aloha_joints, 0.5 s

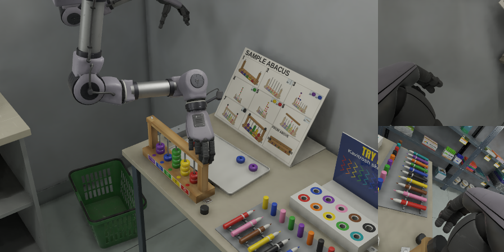R joints -20 6 103 -31 -91 102, 261 -410 174, 0 0 -100, -16 -99 0, 41, tips 15 18 124, 23 75 126, 5 74 125, -11 40 66, -27 38 59. L joints -10 19 121 13 -73 10, 425 338 290, 0 0 -100, -100 0 0, 96, tips 15 12 123, 26 -105 124, 5 -106 125, -16 -106 122, -40 -102 103. Torso joints 708. Base. Camera -206 -1510 1073, 29 78 -55, 93 -36 0
[-0.172, 0.324, 2.105, 0.230, -1.269, 0.171, 1.00, 0.015, 0.012, 0.123, 0.026, -0.105, 0.124, 0.005, -0.106, 0.125, -0.016, -0.106, 0.122, -0.040, -0.102, 0.103, -0.342, 0.105, 1.796, -0.536, -1.583, 1.786, 0.43, 0.015, 0.018, 0.124, 0.023, 0.075, 0.126, 0.005, 0.074, 0.125, -0.011, 0.040, 0.066, -0.027, 0.038, 0.059, 0.708, 0.000, 0.000, 0.000]

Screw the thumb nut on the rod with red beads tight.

[-0.179, 0.330, 2.109, 0.232, -1.266, 0.175, 1.00, 0.015, 0.012, 0.123, 0.026, -0.105, 0.124, 0.005, -0.106, 0.125, -0.016, -0.106, 0.122, -0.040, -0.102, 0.103, -0.413, 0.217, 1.828, -0.428, -1.568, 1.836, 0.41, 0.015, 0.021, 0.124, 0.023, 0.075, 0.126, 0.005, 0.074, 0.125, -0.012, 0.041, 0.066, -0.027, 0.038, 0.059, 0.708, 0.000, 0.000, 0.000]
